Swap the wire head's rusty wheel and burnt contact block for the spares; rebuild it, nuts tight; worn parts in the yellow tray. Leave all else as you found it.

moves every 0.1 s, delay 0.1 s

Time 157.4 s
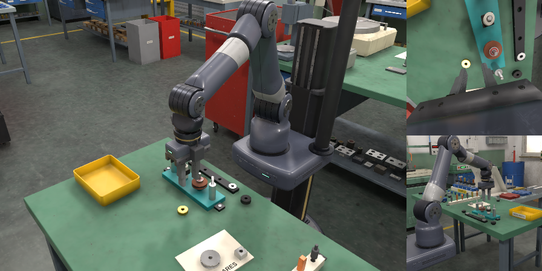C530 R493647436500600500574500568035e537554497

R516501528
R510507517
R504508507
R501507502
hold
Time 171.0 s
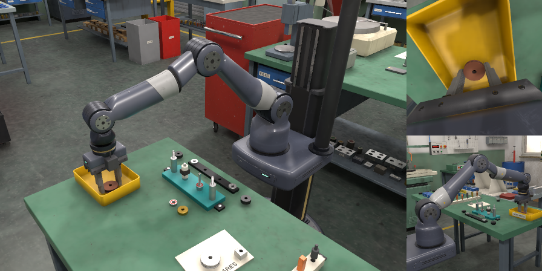C530 R433668450500600500574500568049e501580493

hold
R500496500
R500490500
R501481500500500501474
R502473501
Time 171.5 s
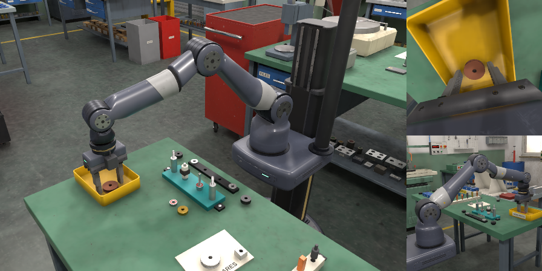C530 R433666450500600500574500568058e501580493

R506469502
R514469503
R527471504
R540478506
R548485507
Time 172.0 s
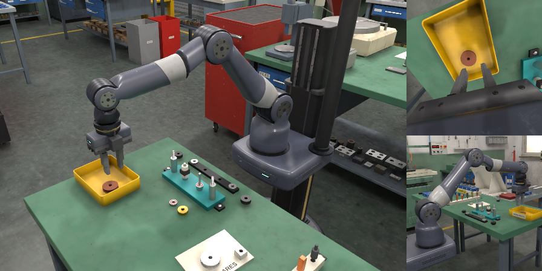C530 R439651451499600500573500568032e509571496

R551490508
R550494508
R551496508500500499500
R550498507
R550500507
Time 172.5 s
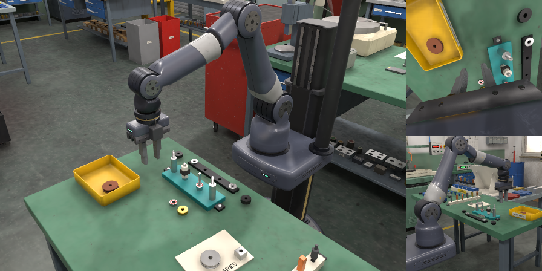C530 R466646455499600500573501568032e528555504

R544502507
R534504506
R522506504
R509508502
R502507500
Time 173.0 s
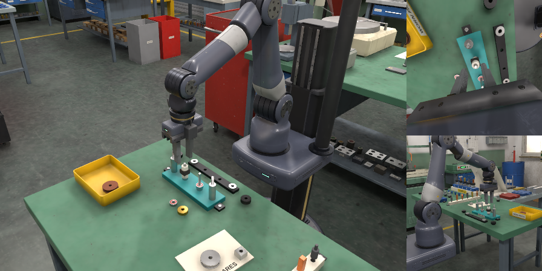C530 R488648459499600500574500568032e541549511

hold
hold
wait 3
R499500501
hold
R499500501
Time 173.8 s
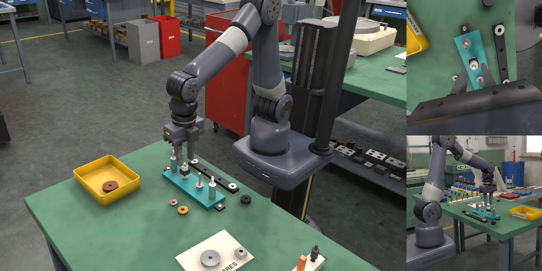C530 R488649458500600500573500568032e541549510

hold
hold
R500503500
R500508501
R500511501
R500511501
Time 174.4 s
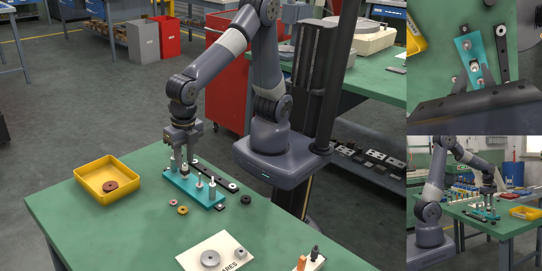C530 R487652458500600500573500568032e540550509

R501509500
R500506500
hold
hold
R500499501500500500468
hold
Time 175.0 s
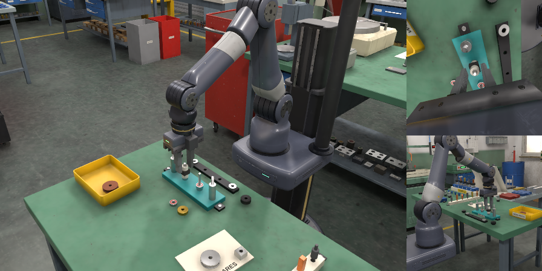C530 R487655458500600500573500568032e538550508

hold
hold
R500500500
hold
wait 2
R500494500
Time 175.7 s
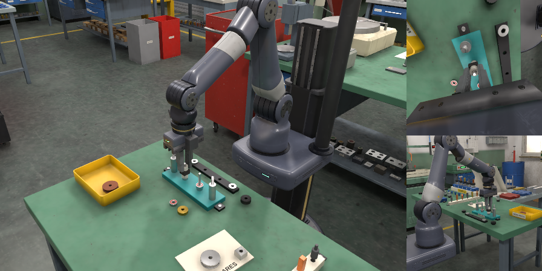C530 R488655459500600501573500568019e539550508

R500487500
R500481500
R498480497
R490485489
R482494480
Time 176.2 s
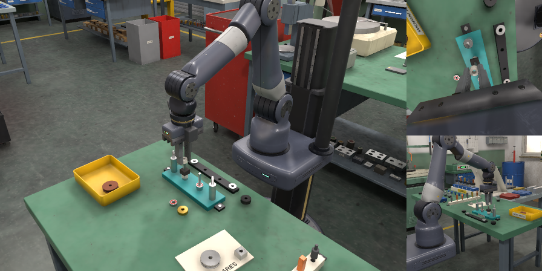C530 R486647456500600500573500568019e540550509

R476506472
R474518469
R479531476
R486539485
R493536493
